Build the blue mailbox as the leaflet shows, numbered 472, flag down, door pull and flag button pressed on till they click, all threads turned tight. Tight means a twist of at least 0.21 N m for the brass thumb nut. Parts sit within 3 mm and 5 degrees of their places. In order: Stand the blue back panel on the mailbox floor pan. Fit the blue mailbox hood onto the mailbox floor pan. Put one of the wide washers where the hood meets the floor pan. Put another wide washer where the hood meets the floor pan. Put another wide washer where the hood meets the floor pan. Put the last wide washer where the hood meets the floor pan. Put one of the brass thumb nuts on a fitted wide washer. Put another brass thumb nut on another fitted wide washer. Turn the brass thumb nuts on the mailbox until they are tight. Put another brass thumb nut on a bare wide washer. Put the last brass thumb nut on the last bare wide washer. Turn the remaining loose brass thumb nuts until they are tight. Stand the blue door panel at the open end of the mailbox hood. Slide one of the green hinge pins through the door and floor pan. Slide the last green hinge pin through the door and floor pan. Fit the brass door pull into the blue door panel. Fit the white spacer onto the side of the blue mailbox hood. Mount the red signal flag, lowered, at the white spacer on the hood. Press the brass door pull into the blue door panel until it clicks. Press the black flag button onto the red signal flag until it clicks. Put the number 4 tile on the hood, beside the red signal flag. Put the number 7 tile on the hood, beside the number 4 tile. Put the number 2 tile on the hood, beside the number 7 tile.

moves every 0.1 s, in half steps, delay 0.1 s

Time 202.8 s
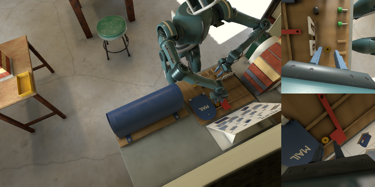C560 R622804392529595491593474526033e542713402 L633805456472596495480500598040e701736510

R500500500469390510500
R498500499469392510500
R500500500469398510500
R500500500481434506500
R502500501493474502500
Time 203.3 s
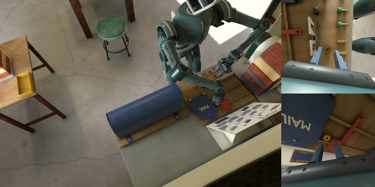C560 R622804392529595491539497592033e542714402 L633805456472596495480500598040e701736510

hold
R500500500
hold
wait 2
R500510500e510498501 L500514500
R499522502e510506501 L499528502500502500500
